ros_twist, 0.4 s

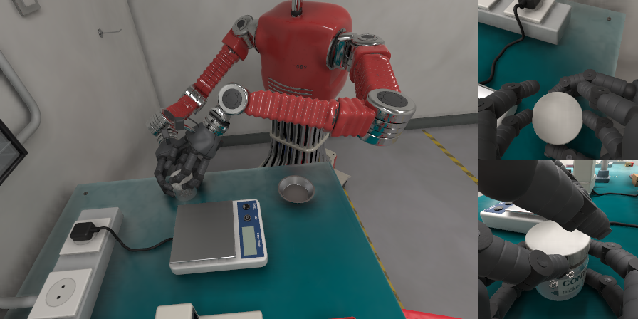R 736 67 28, 41 87 -26, 90 -43 -1, 50, tips 19 -33 146, 18 33 146, -18 34 146, -18 -33 146. L 745 67 78, 67 -31 -68, -42 -91 -1, 38, tips 18 27 146, 18 -27 146, -18 -34 148, -18 33 148. Camera 959 507 525, -53 -52 -67, -66 75 -7

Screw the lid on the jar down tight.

right_twist: {linear: {x: 0.000, y: 0.000, z: 0.000}, angular: {x: 0.00, y: 0.00, z: 0.00}}
right_gripper: {position: 0.035}
right_thumb: {thumb_x: 0.000, thumb_y: 0.000, thumb_z: 0.000}
right_index: {index_x: 0.000, index_y: 0.000, index_z: 0.002}
right_middle: {middle_x: 0.000, middle_y: 0.000, middle_z: 0.002}
right_ring: {ring_x: 0.000, ring_y: 0.000, ring_z: 0.000}
left_twist: {linear: {x: -0.004, y: -0.004, z: 0.000}, angular: {x: -0.01, y: -0.01, z: -0.44}}
left_gripper: {position: 0.038}
left_thumb: {thumb_x: 0.000, thumb_y: 0.000, thumb_z: 0.000}
left_index: {index_x: 0.000, index_y: 0.000, index_z: 0.000}
left_middle: {middle_x: 0.000, middle_y: 0.011, middle_z: -0.006}
left_ring: {ring_x: 0.000, ring_y: -0.008, ring_z: -0.005}
